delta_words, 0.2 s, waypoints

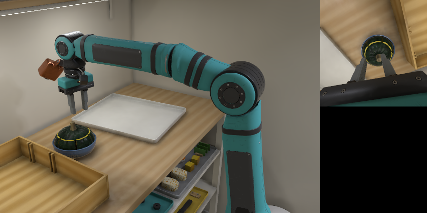R -281 480 1028, 1 100 0, -70 1 -71, 37. Base. Camera 668, 0 42 91, 100 -1 0

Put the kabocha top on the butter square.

R right 53 up 29 near 28 tipaway 0 B500500500
